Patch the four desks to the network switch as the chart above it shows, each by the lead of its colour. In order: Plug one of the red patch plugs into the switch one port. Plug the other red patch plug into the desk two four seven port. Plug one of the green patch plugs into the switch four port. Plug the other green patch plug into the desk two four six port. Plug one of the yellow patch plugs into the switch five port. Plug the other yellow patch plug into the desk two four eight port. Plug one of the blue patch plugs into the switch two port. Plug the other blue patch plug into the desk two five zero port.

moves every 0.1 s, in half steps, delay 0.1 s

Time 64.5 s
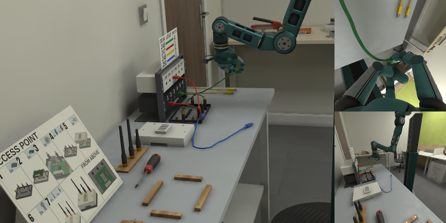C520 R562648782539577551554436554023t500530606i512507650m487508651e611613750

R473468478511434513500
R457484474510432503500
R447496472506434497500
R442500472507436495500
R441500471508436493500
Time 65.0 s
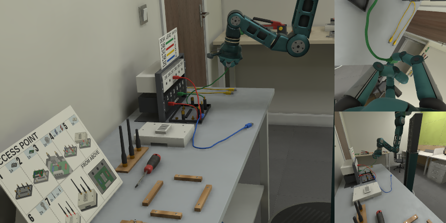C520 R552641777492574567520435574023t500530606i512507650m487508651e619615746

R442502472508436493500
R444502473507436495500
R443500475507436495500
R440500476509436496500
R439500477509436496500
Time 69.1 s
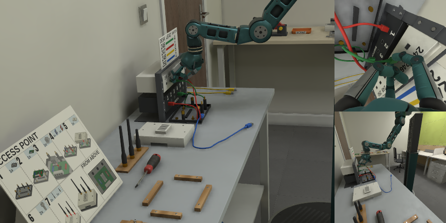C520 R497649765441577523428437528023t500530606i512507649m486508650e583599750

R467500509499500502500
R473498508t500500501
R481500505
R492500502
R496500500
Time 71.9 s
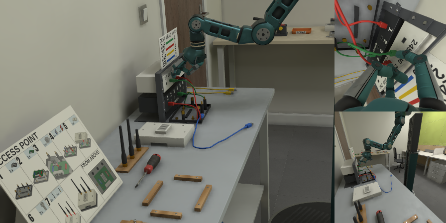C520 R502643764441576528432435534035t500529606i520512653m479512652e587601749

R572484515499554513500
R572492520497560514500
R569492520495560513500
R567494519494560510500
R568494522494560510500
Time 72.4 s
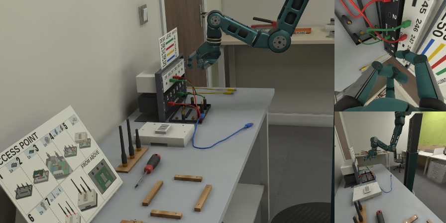C520 R522638770454571553466430563035t500529606i520512653m479512652e601610746

R567492524492560509500
R569492525491560511500
R569492525491562511500
R568492527490562510500
R563490531490562510500
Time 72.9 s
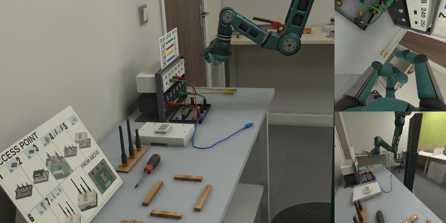C520 R541636776482573566514435575035t500529606i520512653m479512652e611613746

R556490536490562510500
R540490543490566510500
R523490552489568508500
R505488560487568502500
R493488565487568499500
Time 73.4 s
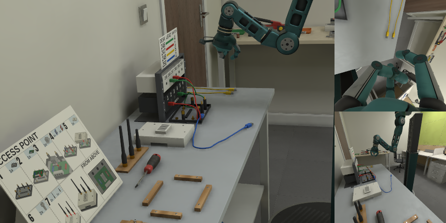C520 R553633788515579559561446557035t500529606i520512653m479512652e611613750

R486490566487568495500
R486492566487566490500
R487492564486562483500
R488494562483556477500
R490496559483554477500
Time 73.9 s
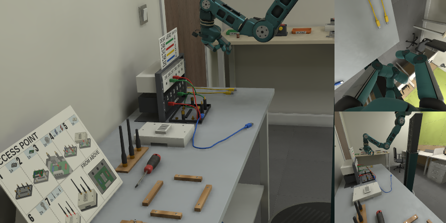C520 R551631805552581527580443519035t500529606i520512653m479512652e592602764

R491496557484554480500
R494496556489554487500
R497494554496552495500
R500494546500546500500
R499494538502538501500
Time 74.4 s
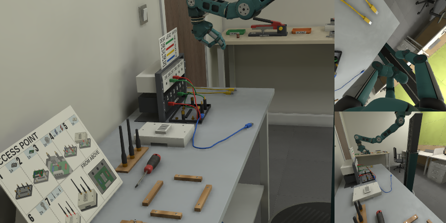C520 R550629819566574487573433486035t500529606i520512653m479512652e579581784

R498498529500528500500
R498500520500518500500
R499500513502510501500
R499500506502506501500
R499498502
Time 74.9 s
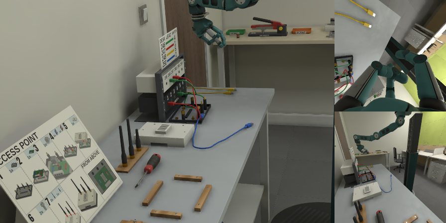C520 R549629825562574474568433471035t500529606i520512653m479512652e577571793

hold
hold
hold
R500502500
R500508500e500506500
R500520500e500518500
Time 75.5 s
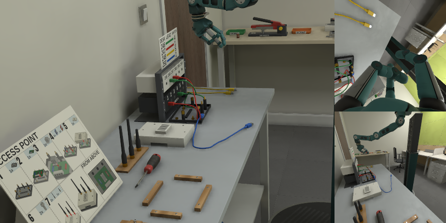C520 R549629825561574474568433470035t500529606i520512653m479512652e577571793

R500530500e500532500
R500540500e500538500
R500550500e499536502
R500548500e499534502
R500536500e499536502
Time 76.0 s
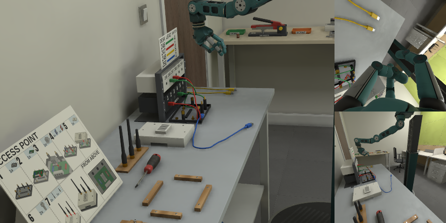C520 R549640825561574474568433471035t500529606i520512653m479512652e577578793

R500534500e500538500
R500536500e500538500
R500536500e500538500
R500538500e500538500
R500538500e500538500
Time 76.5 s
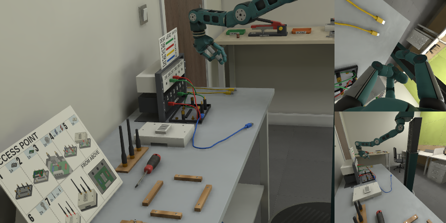C520 R549650825561574474568433470035t500529606i520512653m479512652e577588793

R500536500e500538500
R500536500e500538500
R500538500e500538500
R500538500e500538500
R500536500e500538500
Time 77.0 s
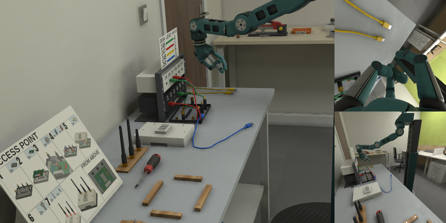C520 R549660825561574474568433471035t500529606i520512653m479512652e577599793

R500536500e500538500
R500536500e500538500
R500536500e500538500
R500532500e500538500
R500522500e500536500
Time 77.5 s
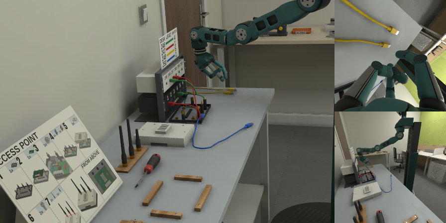C520 R549670825561574474568433471035t500529606i520512653m479512652e577609793

R500510500e500520500
Re500504500
hold
hold
hold
R503512499
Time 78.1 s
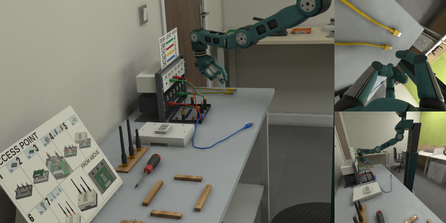C520 R549672825561574474568433470035t500529606i520512653m479512652e577614793

R506524497
R512538495
R513546493
R512544495
R508534498
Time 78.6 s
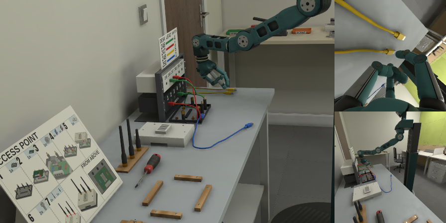C520 R551680824561574474568433471035t500529606i520512653m479512652e579617792

R505524498
R504518497
R501510498
R500506500
hold
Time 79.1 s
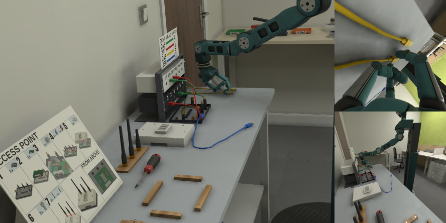C520 R553686823561574474568433471035t500529606i520512653m479512652e579619792

hold
hold
R500498500
R500496500
hold
hold
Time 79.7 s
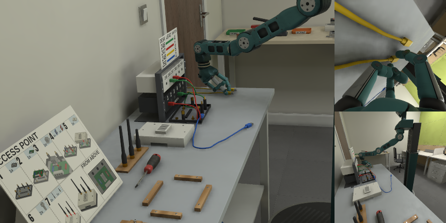C520 R553686823561574474568433470035t500529606i520512653m479512652e579619792

hold
Ri488493498m511494499
Ri482489490m518489490
Ri482489490m518489490
Ri482490489m518490489
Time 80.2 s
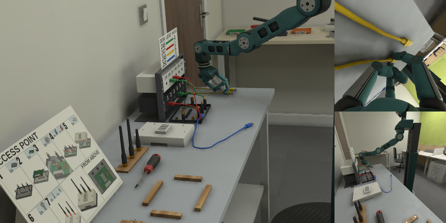C520 R553686823561574474568433471023t500529606i513507650m486508650e579619792

Ri483490488m517490488
hold
hold
hold
hold
hold
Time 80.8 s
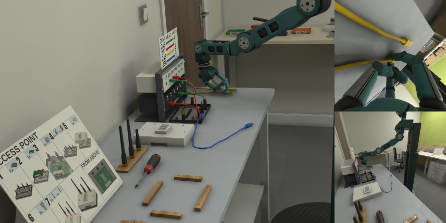C520 R553686823561574474568433470023t500529606i512507649m487508649e579619792

hold
R500492500e499488502
R500476500e499474502
R500460500e499460502
R500450500e500458500
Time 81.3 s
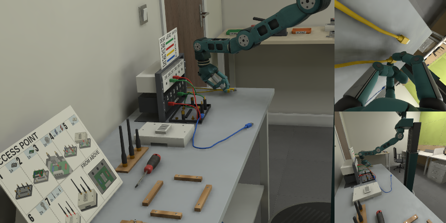C520 R553682823561574474568433471023t500529606i512507649m487508649e579616792

R500446500e501460498
R503450499e501462498
R502454501e500458500
R500458500e499454502
R500462500e497452501
